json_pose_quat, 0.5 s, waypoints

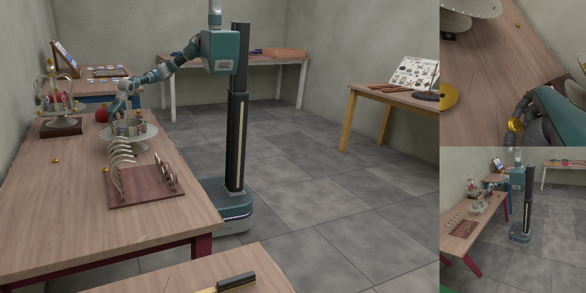R 599 -30 750, -1 -2 -100, 77 64 -2, 9, tips 18 29 106, 18 64 107, 6 44 65, -10 41 58, -21 40 53. Base. Camera 525 1599 1308, -28 -87 -40, -95 30 3
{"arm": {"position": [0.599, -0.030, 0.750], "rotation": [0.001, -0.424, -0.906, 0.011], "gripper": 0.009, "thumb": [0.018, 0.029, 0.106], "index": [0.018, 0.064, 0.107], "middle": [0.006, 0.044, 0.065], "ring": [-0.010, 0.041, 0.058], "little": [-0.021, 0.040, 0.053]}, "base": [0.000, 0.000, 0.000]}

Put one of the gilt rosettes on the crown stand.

{"arm": {"position": [0.599, -0.030, 0.753], "gripper": 0.000, "thumb": [0.018, 0.036, 0.104], "index": [0.019, 0.057, 0.105], "middle": [0.006, 0.046, 0.063], "ring": [-0.011, 0.042, 0.056], "little": [-0.022, 0.042, 0.051]}}
